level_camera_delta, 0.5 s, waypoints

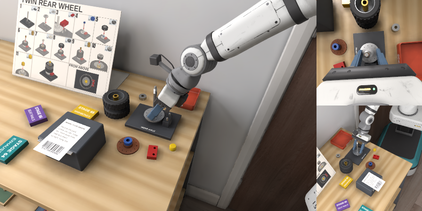R 10 442 514, -44 88 17, 36 0 93, 41. Camera 492, 3 63 77, 100 -4 0

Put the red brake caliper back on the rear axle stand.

R537485434500484500517
